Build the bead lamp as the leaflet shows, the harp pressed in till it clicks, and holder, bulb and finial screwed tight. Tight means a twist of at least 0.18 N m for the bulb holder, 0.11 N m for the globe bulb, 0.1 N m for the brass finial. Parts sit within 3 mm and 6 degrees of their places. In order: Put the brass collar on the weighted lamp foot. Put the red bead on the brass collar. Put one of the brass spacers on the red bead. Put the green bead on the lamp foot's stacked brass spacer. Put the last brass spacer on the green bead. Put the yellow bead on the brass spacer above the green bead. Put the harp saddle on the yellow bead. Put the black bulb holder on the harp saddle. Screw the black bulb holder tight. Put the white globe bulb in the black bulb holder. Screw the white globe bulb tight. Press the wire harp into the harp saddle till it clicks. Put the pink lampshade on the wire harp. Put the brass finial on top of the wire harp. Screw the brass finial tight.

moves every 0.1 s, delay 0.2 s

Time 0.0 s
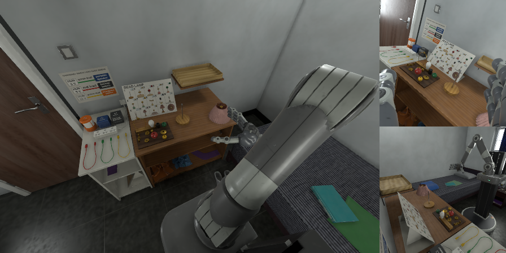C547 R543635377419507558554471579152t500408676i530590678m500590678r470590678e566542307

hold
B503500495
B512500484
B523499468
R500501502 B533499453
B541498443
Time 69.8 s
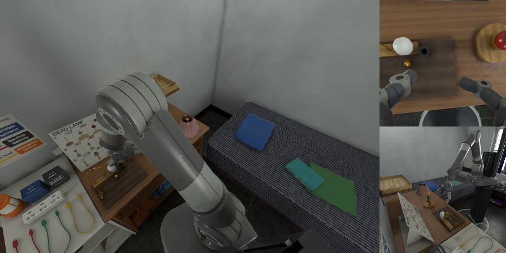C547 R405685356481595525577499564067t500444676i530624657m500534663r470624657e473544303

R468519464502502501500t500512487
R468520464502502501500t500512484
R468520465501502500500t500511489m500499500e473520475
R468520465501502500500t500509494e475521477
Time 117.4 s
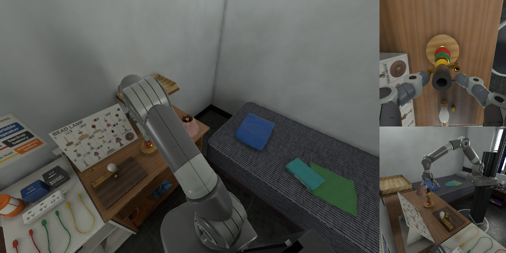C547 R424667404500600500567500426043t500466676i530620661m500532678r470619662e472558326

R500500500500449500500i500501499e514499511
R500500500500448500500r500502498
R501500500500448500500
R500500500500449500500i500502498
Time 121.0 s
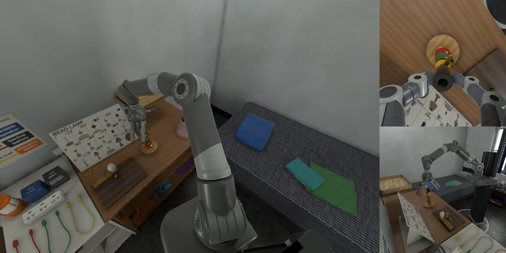C547 R424667404500600500502500400028t500474677i530622659m500525679r470622660e501566350

Rt500524489i500494505m500462481r500494505
Rt500523490i500493506m500464482r500493506
R500498500500508501500t500524490i500494504m500463482r500494504
R500498500500528501500i500495503r500495503e493493493
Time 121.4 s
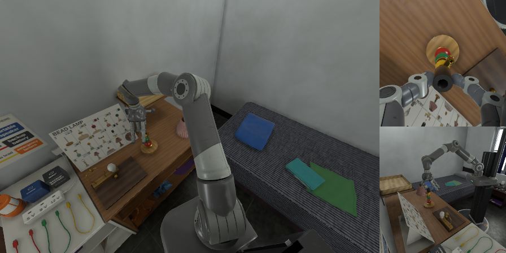C547 R424668403500600500502500400025t500475675i530615665m500524677r470615665e501566350

R500499500500544500500i500495503r500495503
R499499500500550500500i500493504r500493504
R500498500500550500500i500492504r500492504
R500499501501550500500
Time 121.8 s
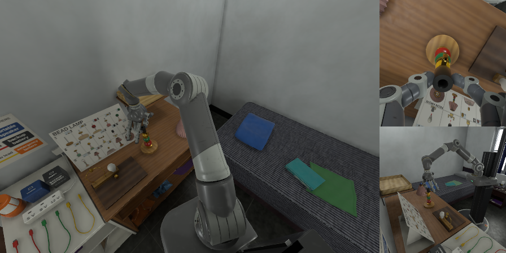C547 R425667404500600500456500410025t500475675i530608670m500524677r470608670e499564348

R500499501501550500500i500494503r500494503
R500499501500550500500i500493503r500493503
R501499501500550500500
R501499501500550500500
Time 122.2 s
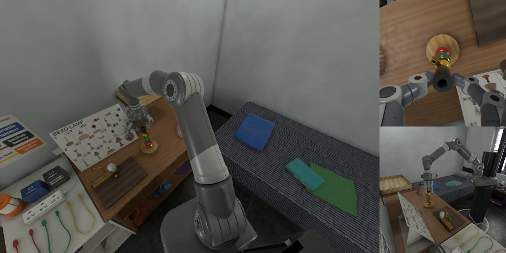C547 R424668403500600500406500467025t500475675i530600674m500524677r470600674e495561345

R501499502500551500500
R502499502500551500500e493498495
R502499501500552500500
R502499501500553500500
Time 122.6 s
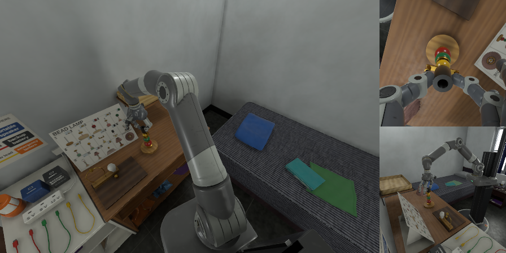C547 R424667403500600500409500543025t500475675i530595676m500524677r470595676e491560341

R502499501500552499500
R502499501500552499500
R502500500500553500500
R502500500500553500500
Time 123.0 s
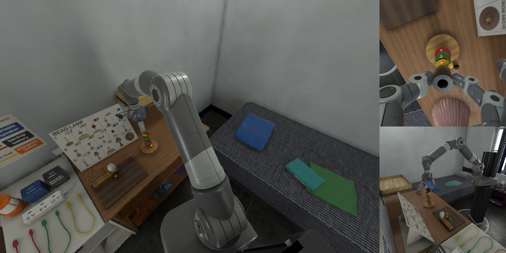C547 R424667403500600500468500595025t500475675i530595676m500524677r470595676e487558338

R503500500500553500500
R502500500500553500500
R502500499500553500500e491499493
R502500499500553500500
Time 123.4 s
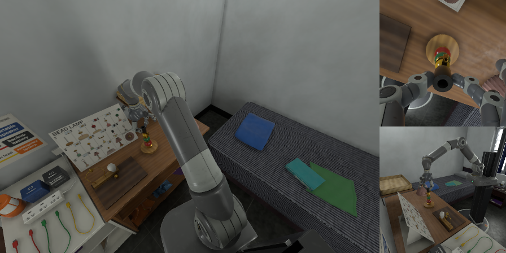C547 R424667404500600500547500588025t500475675i530595676m500524677r470595676e482558334

R502500499500552500500
R502500499499553500500
R501500498499553500500
R499500498500553500500
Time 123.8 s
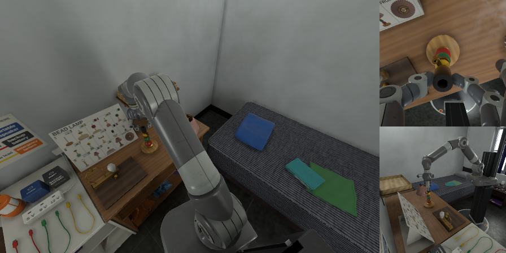C547 R424668404500600501596500528025t500475675i530595676m500524677r470595676e477557330

R498500498500552500500
R498499498500544500500
R498500499500533500500
R500500500500523500500
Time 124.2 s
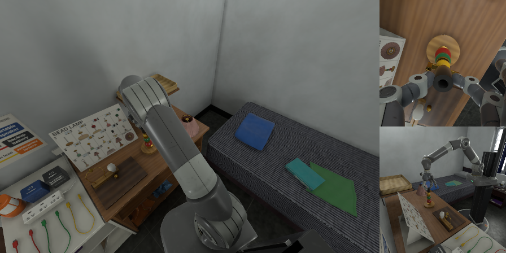C547 R425668404500600500587500451025t500475675i530595676m500524677r470595676e471558326

R500500500500516500500
R500500500500509500500e501499501
hold
hold
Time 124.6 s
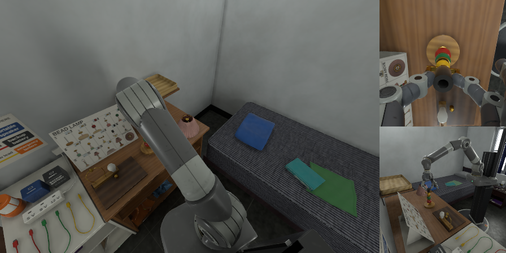C547 R424668403500600500568500426025t500475675i530595676m500524677r470595676e468559324

hold
Rt500514495m500476491
Rt500502499m500496499
Rt500499500m500501500
Rt500498500m500502500
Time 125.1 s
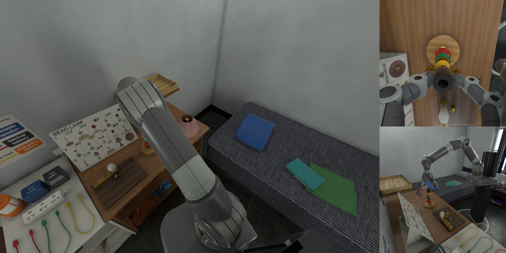C547 R424668403500600500567500426026t500475675i530595676m500524677r470595676e469559325

Rt500497500m500502500
R500500500t500493500i500505498m500505500r500505498
Rt500486501i500517491m500514500r500517491
Ri500520489m500511500r500520489
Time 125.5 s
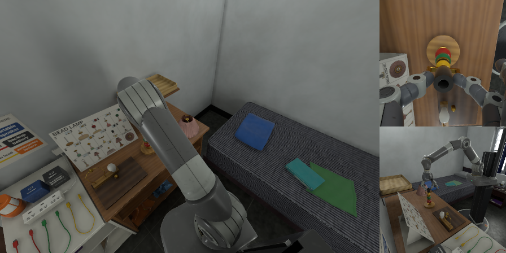C547 R424668403500600500567500426032t500472675i530595676m500528678r470595676e469559325

Ri500518488r500518488
Ri500513490r500513490
Rt500498500i500509492r500509492
Ri500506495r500506495
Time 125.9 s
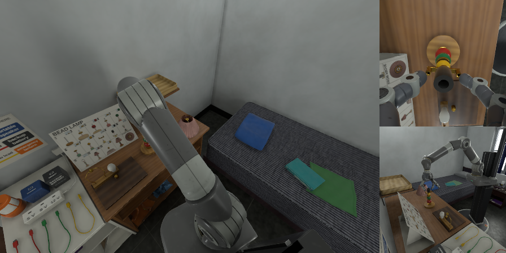C547 R424668404500600500567500426055t500460676i530616664m500539678r470616664e469559325

R500496500t500499500
R500486499i500502499r500502499
R497481496500498500500
R491487491500495500500
